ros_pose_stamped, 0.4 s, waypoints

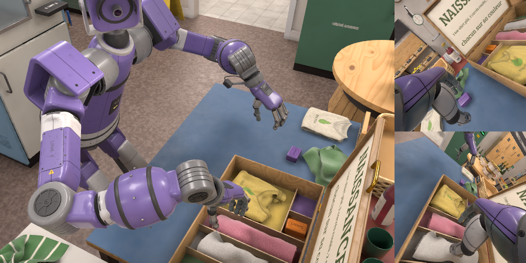R 524 -207 954, 13 -9 -99, 29 96 -5, 52, tips 15 14 124, 21 81 125, 4 82 126, -13 82 122. L 502 201 950, 9 10 -99, -97 24 -7, 52, tips 15 -14 124, 21 -80 125, 4 -80 125, -13 -81 122. Base. Camera 694 -704 1699, -33 67 -66, 89 45 0
right_pose: {position: {x: 0.5240, y: -0.2066, z: 0.9537}, orientation: {x: 0.144, y: 0.986, z: -0.037, w: 0.071}}
right_gripper: {position: 0.0524}
right_thumb: {thumb_x: 0.0150, thumb_y: 0.0138, thumb_z: 0.1243}
right_index: {index_x: 0.0209, index_y: 0.0806, index_z: 0.1253}
right_middle: {middle_x: 0.0039, middle_y: 0.0817, middle_z: 0.1255}
right_ring: {ring_x: -0.0129, ring_y: 0.0824, ring_z: 0.1220}
left_pose: {position: {x: 0.5017, y: 0.2008, z: 0.9500}, orientation: {x: -0.615, y: 0.786, z: 0.009, w: 0.067}}
left_gripper: {position: 0.0516}
left_thumb: {thumb_x: 0.0151, thumb_y: -0.0136, thumb_z: 0.1244}
left_index: {index_x: 0.0209, index_y: -0.0801, index_z: 0.1252}
left_middle: {middle_x: 0.0040, middle_y: -0.0803, middle_z: 0.1252}
left_ring: {ring_x: -0.0126, ring_y: -0.0808, ring_z: 0.1216}
base: {forward: 0.0000, left: 0.0000, turn_left: 0.000}

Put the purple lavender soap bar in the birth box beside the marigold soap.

right_pose: {position: {x: 0.4364, y: -0.1952, z: 0.9847}, orientation: {x: 0.362, y: 0.931, z: 0.019, w: 0.036}}
right_gripper: {position: 0.0520}
right_thumb: {thumb_x: 0.0149, thumb_y: 0.0127, thumb_z: 0.1244}
right_index: {index_x: 0.0209, index_y: 0.0795, index_z: 0.1253}
right_middle: {middle_x: 0.0039, middle_y: 0.0806, middle_z: 0.1256}
right_ring: {ring_x: -0.0129, ring_y: 0.0810, ring_z: 0.1220}
left_pose: {position: {x: 0.5864, y: 0.2229, z: 0.8825}, orientation: {x: -0.651, y: 0.739, z: 0.127, w: 0.116}}
left_gripper: {position: 0.0519}
left_thumb: {thumb_x: 0.0152, thumb_y: -0.0138, thumb_z: 0.1244}
left_index: {index_x: 0.0209, index_y: -0.0798, index_z: 0.1252}
left_middle: {middle_x: 0.0040, middle_y: -0.0800, middle_z: 0.1252}
left_ring: {ring_x: -0.0126, ring_y: -0.0806, ring_z: 0.1216}
base: {forward: -0.0001, left: 0.0003, turn_left: 0.000}
